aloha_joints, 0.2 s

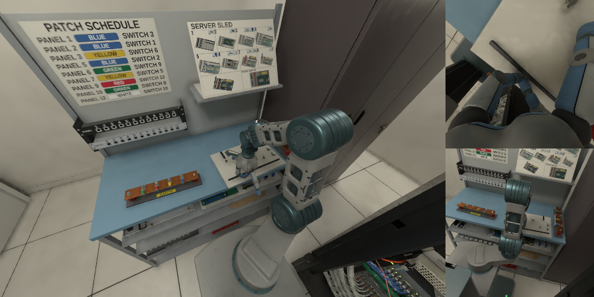R joints 66 -70 4 132 1 44 89, 404 -136 26, 0 -1 -100, 8 -100 1, 0, tips 0 -6 157, 122 0 140, 0 10 158, -123 0 139. Torso joints 549. Base. Camera 16 134 675, 67 -25 -70, -35 -94 0
[1.157, -1.226, 0.070, 2.310, 0.011, 0.760, 1.548, 0.00, 0.000, -0.006, 0.157, 0.122, 0.000, 0.140, 0.000, 0.010, 0.158, -0.123, 0.000, 0.139, 0.549, 0.000, 0.000, 0.000]

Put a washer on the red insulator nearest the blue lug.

[1.157, -1.224, 0.075, 2.311, 0.002, 0.756, 1.549, 0.00, 0.000, -0.002, 0.155, 0.115, 0.000, 0.145, 0.000, 0.000, 0.153, -0.116, 0.000, 0.145, 0.549, 0.000, 0.000, 0.000]
